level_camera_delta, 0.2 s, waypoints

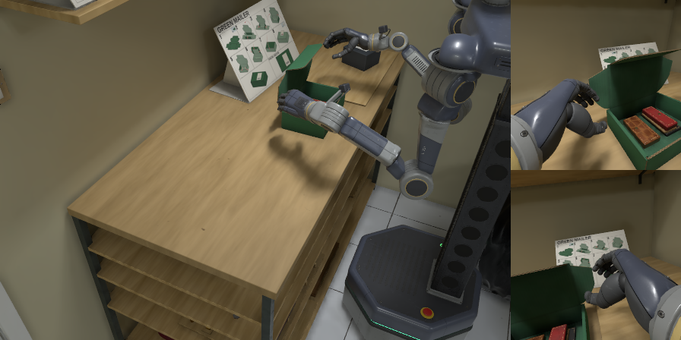R 277 750 1597, -83 52 -20, -45 -43 78, 45, tips 15 16 124, 21 77 125, 4 77 125, -12 78 122, -28 80 109. L 135 802 1292, -1 72 70, 78 44 -44, 45, tips 15 -17 124, 21 -77 125, 4 -77 125, -13 -78 121, -28 -80 109. Base. Camera 1762, 0 64 77, 100 0 0

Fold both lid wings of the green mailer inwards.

R474516528472496500499t499500500i500500500m500500500r500500500l500500500 L482490504514485484499t500500500i500499500m500500500r500500500l500500500 B500500500
